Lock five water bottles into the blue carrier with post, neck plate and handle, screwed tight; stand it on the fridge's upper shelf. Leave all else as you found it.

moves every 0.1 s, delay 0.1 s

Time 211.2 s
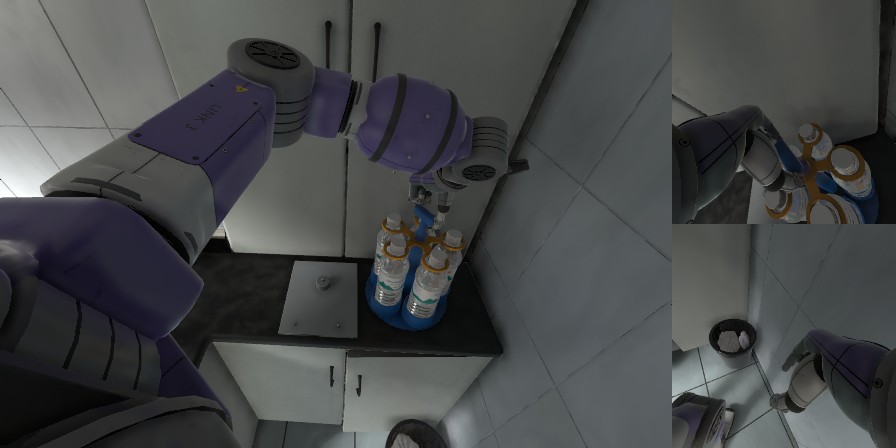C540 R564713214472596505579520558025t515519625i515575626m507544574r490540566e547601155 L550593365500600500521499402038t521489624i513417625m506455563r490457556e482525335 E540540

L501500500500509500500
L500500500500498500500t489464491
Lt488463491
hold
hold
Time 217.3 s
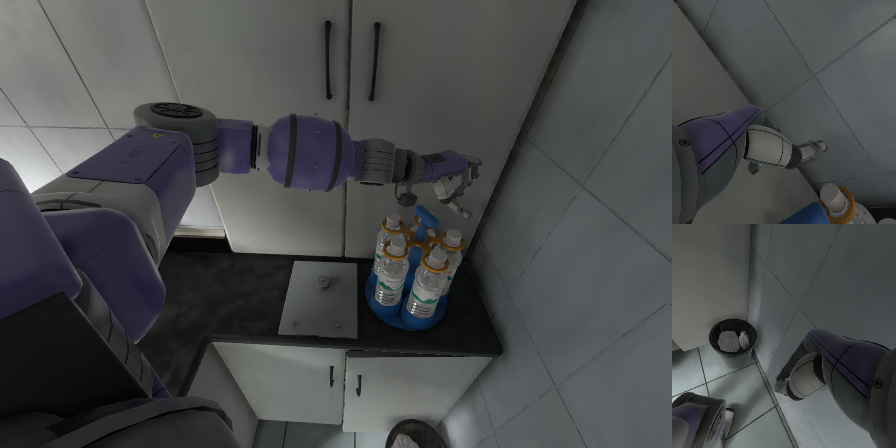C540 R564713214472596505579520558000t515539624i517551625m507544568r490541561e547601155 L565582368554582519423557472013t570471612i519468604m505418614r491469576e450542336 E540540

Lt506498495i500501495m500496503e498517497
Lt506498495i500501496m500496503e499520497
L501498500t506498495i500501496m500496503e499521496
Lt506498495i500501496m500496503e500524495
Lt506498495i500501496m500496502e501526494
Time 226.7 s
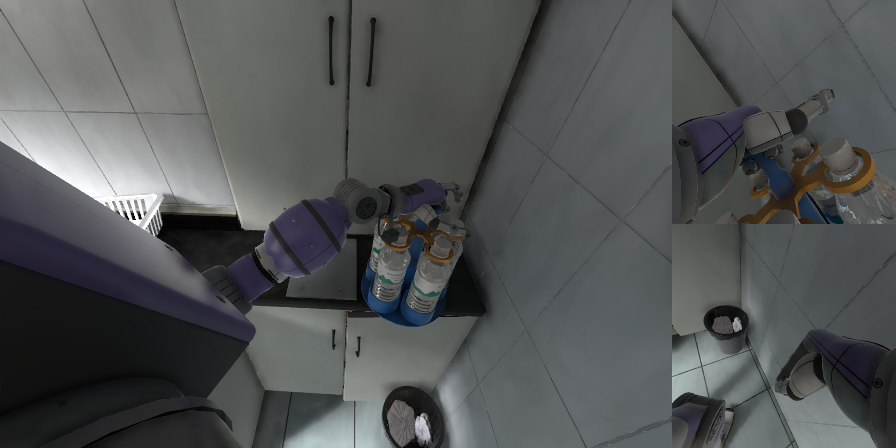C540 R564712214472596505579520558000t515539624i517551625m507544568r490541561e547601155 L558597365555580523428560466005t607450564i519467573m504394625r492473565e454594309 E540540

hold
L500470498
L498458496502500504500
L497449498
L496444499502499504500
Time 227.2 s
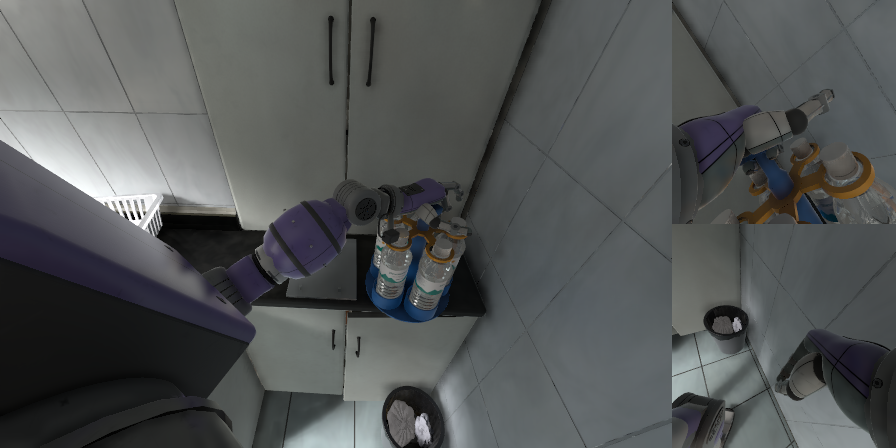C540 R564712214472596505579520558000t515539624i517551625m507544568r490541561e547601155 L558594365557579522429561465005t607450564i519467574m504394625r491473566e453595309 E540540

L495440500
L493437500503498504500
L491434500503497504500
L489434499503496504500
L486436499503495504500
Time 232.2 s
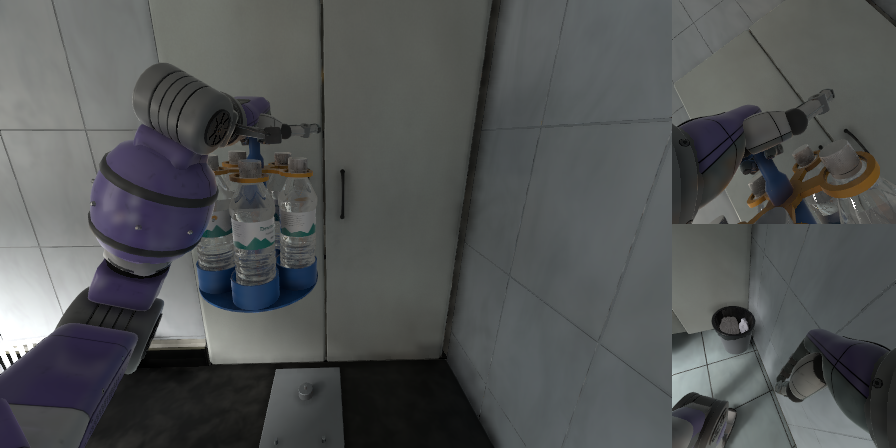C518 R566722222472596500570520569000t515539624i517551625m507544568r490541561e558610161 L470507379503564577495577436005t607450564i519467571m504394625r492473562e430560322 E532517

B493506533
B492507537
B491508542
B490509545
B490509547
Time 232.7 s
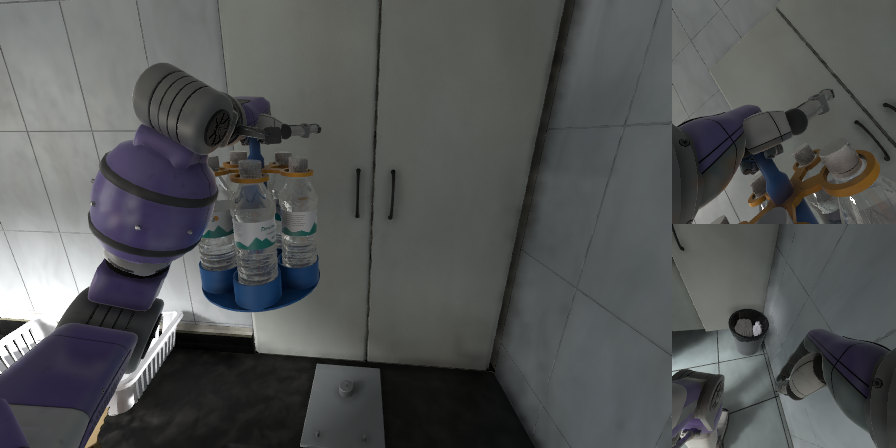C518 R566722222472596500570520569000t515539624i517551625m507544568r490541561e557610160 L470507379503564577495577436005t607450564i519467571m504394625r492473563e433560323 E532517

B489510551
B488510555
B487511558
B487512562
B486512565
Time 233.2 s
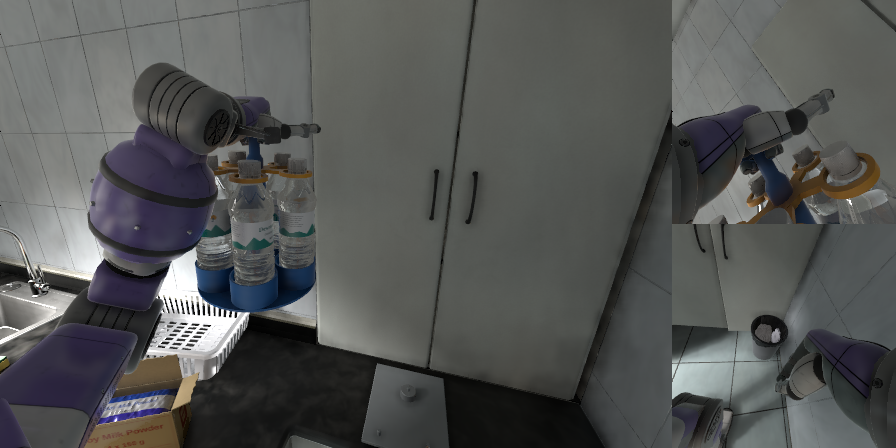C518 R566722222472596500570520569000t515539624i517551625m507544568r490541561e557610160 L470507379503564577495577436005t607450564i519467571m504394625r492473563e434560323 E532517

B485512567
B485513568
B484513571
B484513573
B483514577
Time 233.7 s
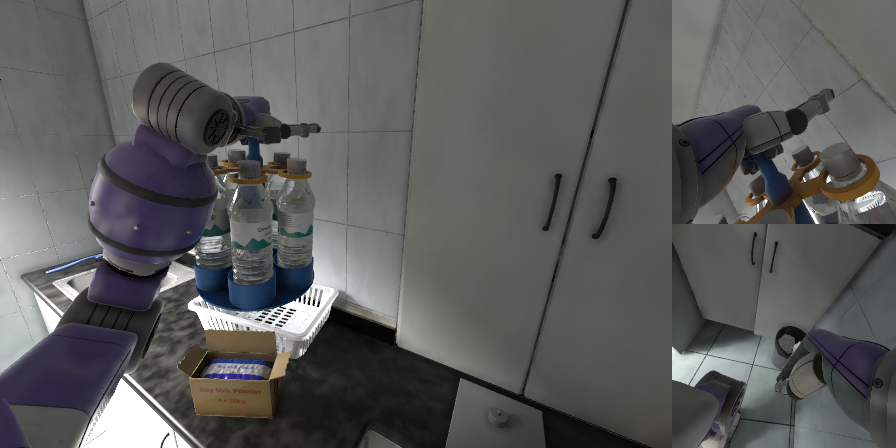C518 R566722222472596500570520569000t515539624i517551625m507544568r490541561e557610159 L470507379503564576495576436005t607450564i519467572m504394625r492473563e435560324 E532517

B483515577
B482515581
B482515580
B482515581
B482515584
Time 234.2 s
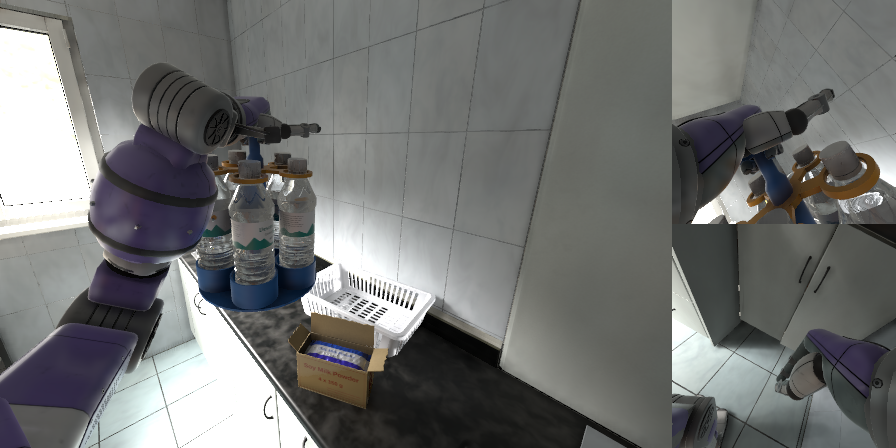C518 R566722222472596500570520569000t515539624i517551625m507544568r490541561e557610159 L470507379503564576495577436005t607450564i519467572m504394625r492473563e435560324 E532517

B481515585
B481516586
B481516587
B481516588
B481516585
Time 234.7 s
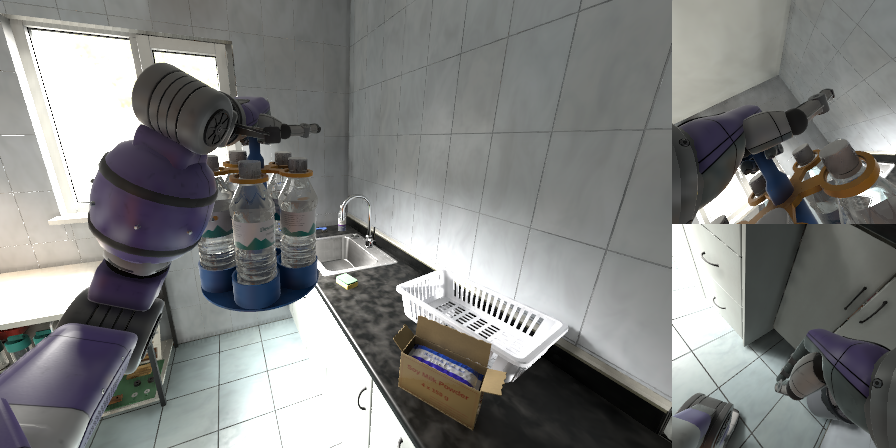C518 R566721222472596500570520569000t515539624i517551625m507544568r490541561e557610159 L470507379503564576495577436005t607450564i519467571m504394625r492473563e435560324 E532517

Rt500503498 B480516587
B480516586
B481516587
B481516585
B481515585
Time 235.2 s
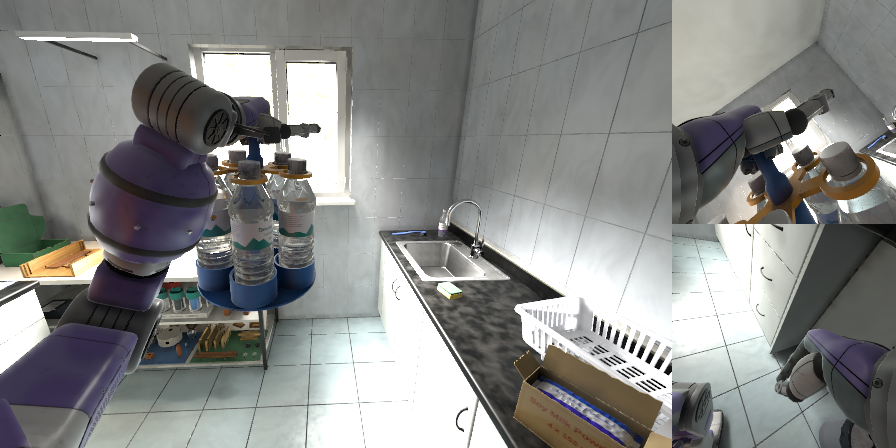C518 R566721222472596500570520569000t515539623i517551625m507544568r490541561e558610161 L469507379503564576495577436005t607450564i519467572m504394625r492473563e431560321 E532517

B482515584
B482515582
B482515581
B483515578
B483514577
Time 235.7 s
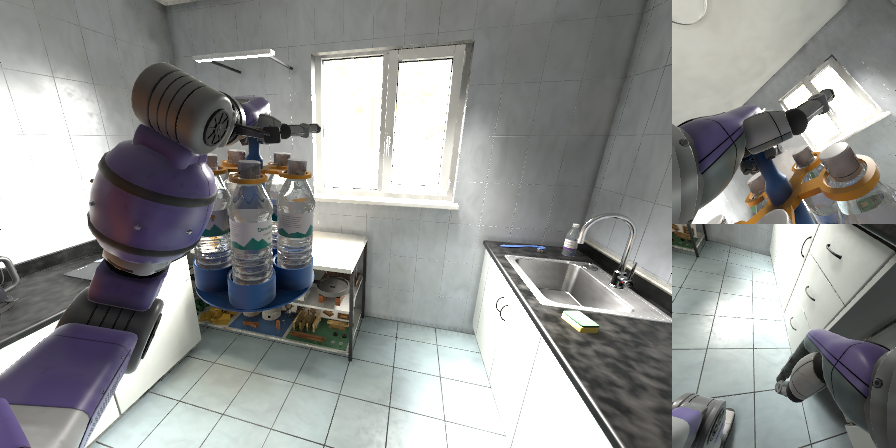C518 R566721222472596500570520569000t515539623i517551625m507544568r490541561e558610161 L469507379503564577495577436005t607450564i519467572m504394625r492473563e431560322 E532517

B483514577
B484514574
B484514573
B484513570
B485513568
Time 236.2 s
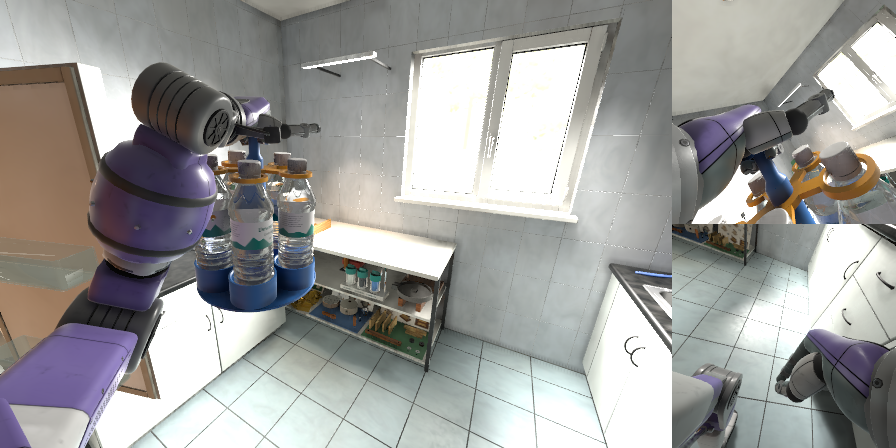C518 R566722222472596500570520569000t515539623i517551625m507544568r490541561e557610160 L470507379503564576495577436005t607450564i519467572m504394625r492473563e434560324 E532517

B486512563
B487511562
B488511558
B488511555
B488510552
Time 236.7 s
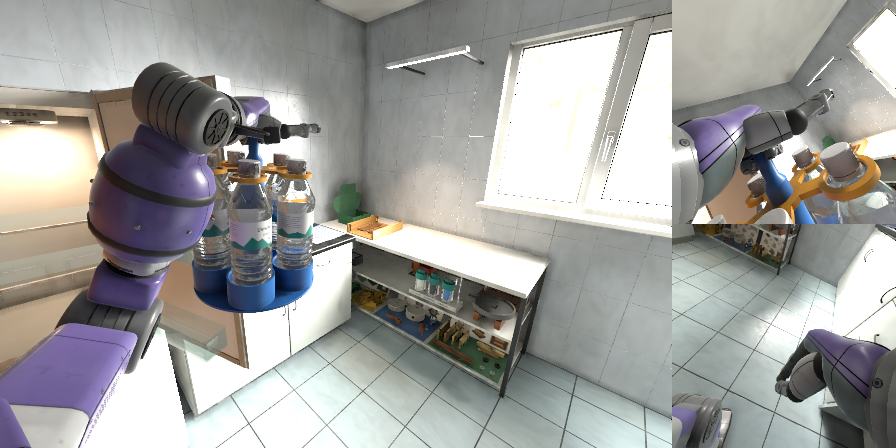C518 R566722222472596500570520569000t515539623i517551625m507544568r490541561e558610161 L470507379503564577495577436005t607450564i519467572m504394625r492473563e430560321 E532517

B489509548
B491508545
B492508541
B492508538
B493507533
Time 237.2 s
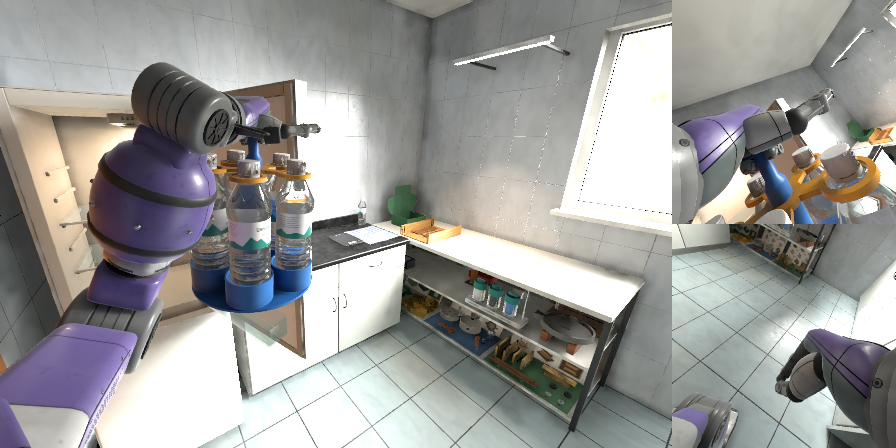C518 R566722222472596500570520569000t515539623i517551625m507544568r490541561e558610161 L469507379503564577495577436005t607450564i519467572m504394625r491473562e430560321 E532517

B493505530
B494505526
B496504522
B497504518
B497503513
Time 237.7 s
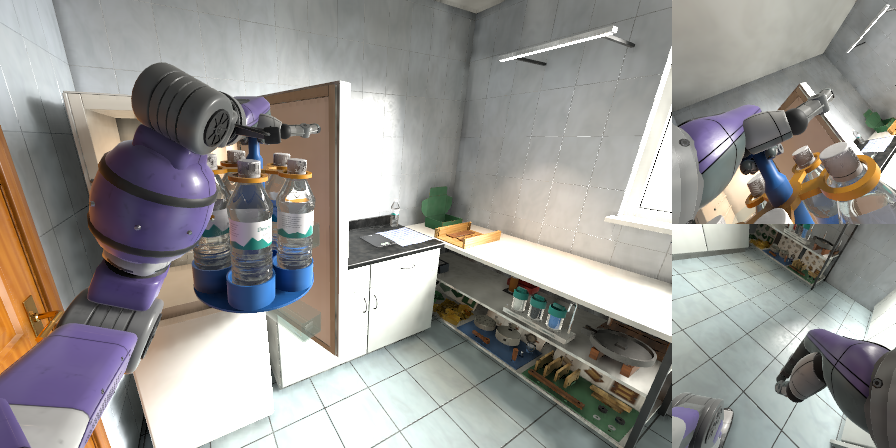C518 R566721222472596500570520569000t515539623i517551625m507544568r490541561e558610161 L470507379503564577495577436005t607450564i519467572m504394625r491473562e431560322 E532517

B498502509
B499501506
hold
hold
B501501500
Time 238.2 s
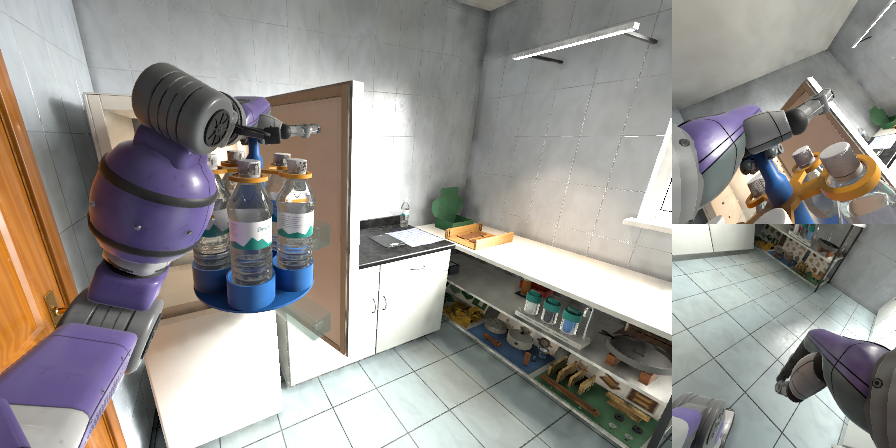C518 R566722222472596500570520569000t515539623i517551625m507544568r490541561e558610161 L470507379503564577495577436005t607450564i519467572m504394625r491473562e430560322 E532517

B502502501
B503503501
B503504502
B503505502
B504505502
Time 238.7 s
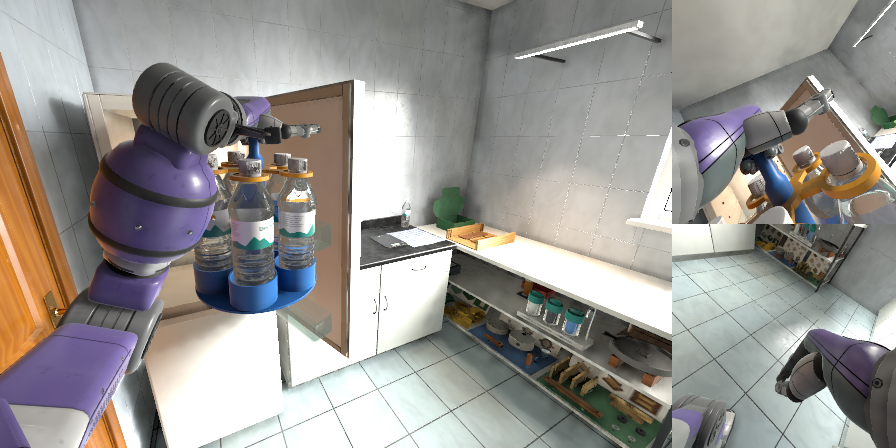C518 R566722222472596500570520569000t515539623i517551625m507544568r490541561e558610161 L470507379503564577495577436005t607450564i519467571m504394625r492473562e430560322 E532517

B505506502
B506506503
B506506503
B506507503
Rt500504500 B506508503
